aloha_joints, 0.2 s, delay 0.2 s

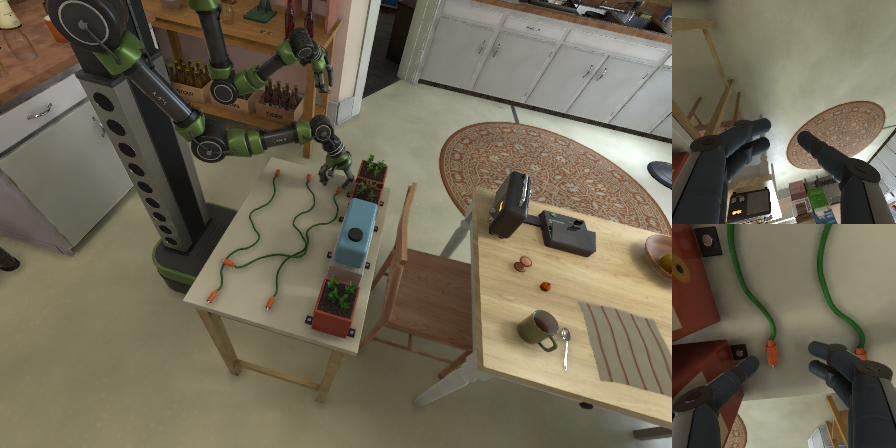R joints -27 22 80 -16 -65 -150, 611 27 49, -1 5 -100, -100 1 1, 53, tips 0 -36 145, 12 35 147, -12 34 147. L joints 15 -3 134 -40 -87 -122, 461 410 203, 35 18 -92, 12 96 23, 29, tips 0 23 145, 12 -23 146, -12 -23 146. Torso joints 654. Base. Camera 742 -834 877, -7 63 -77, 96 25 12
[0.269, -0.054, 2.332, -0.690, -1.521, -2.128, 0.23, 0.000, 0.023, 0.145, 0.012, -0.023, 0.146, -0.012, -0.023, 0.146, -0.473, 0.383, 1.391, -0.286, -1.142, -2.610, 0.42, 0.000, -0.036, 0.145, 0.012, 0.035, 0.147, -0.012, 0.034, 0.147, 0.654, 0.000, 0.000, 0.000]

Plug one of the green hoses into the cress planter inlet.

[0.269, -0.054, 2.332, -0.690, -1.521, -2.128, 0.23, 0.000, 0.024, 0.145, 0.012, -0.023, 0.146, -0.012, -0.023, 0.146, -0.475, 0.397, 1.279, -0.313, -1.066, -2.575, 0.43, 0.000, -0.036, 0.145, 0.012, 0.035, 0.147, -0.012, 0.034, 0.147, 0.654, 0.000, 0.000, 0.000]
